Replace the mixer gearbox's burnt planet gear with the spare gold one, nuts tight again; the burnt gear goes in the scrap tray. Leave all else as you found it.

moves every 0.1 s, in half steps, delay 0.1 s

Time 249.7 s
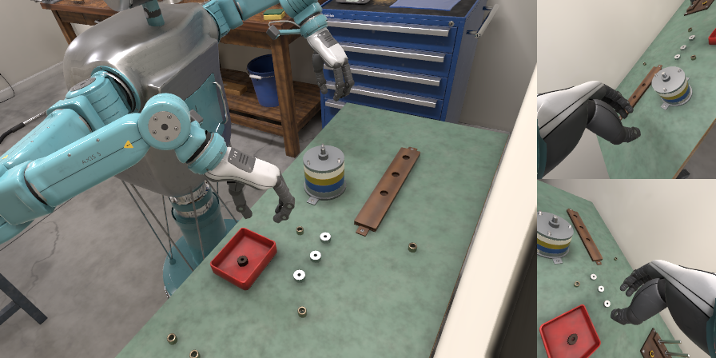C541 R485614356500600500599500485036t515520625i524571626m506571626e391581342 L525612451500600499434501575030t515476625i523430626m506431625e520567540

R548580470499508499500t500501500i500499500m501500500e532508497 L532500617501482501500
R537596477499506499500t500505500i500499500m500499500 L532500614501482501500
R525594484t500502500i500501500m500501500 L529500603501484501500
R512584492t500502500i500499500 L523500585501486499500
R505560497t500501500i500501500 L518500561501490499500
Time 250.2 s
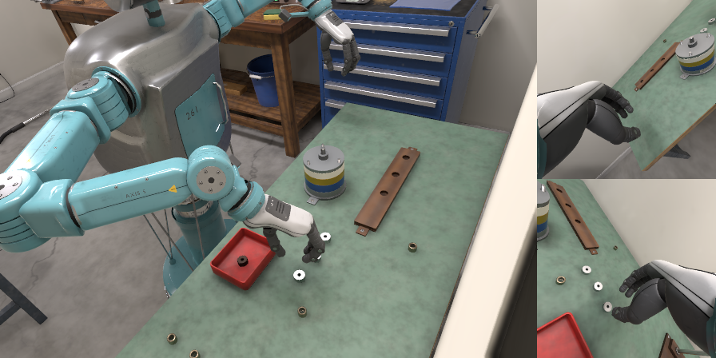C541 R495636350499600500598501480030t515523624i524569625m506568625e399585341 L533612480500600499423500564030t515476625i523430626m506431625e511572567

R501538499 L511500539501494501500
R499518499 L505500518501496501500
hold
R500500500 L500500500
hold
R500500500
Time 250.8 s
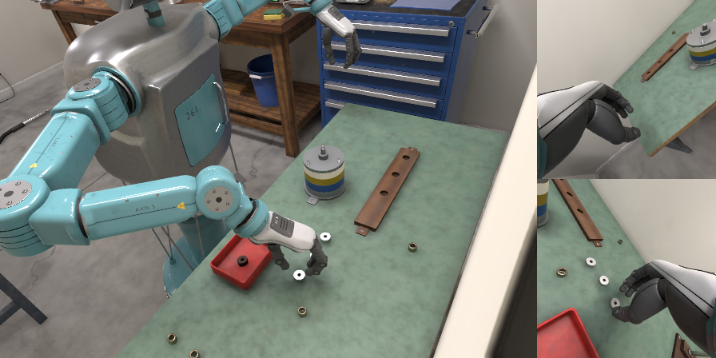C541 R495643350500600500598500480030t515524624i524569625m506569625e400587341 L535612488500600500421500561030t515476625i523430626m506431625e506575575

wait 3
R500516500500502500500
R500530497
R500532497
R500524500
R500514500
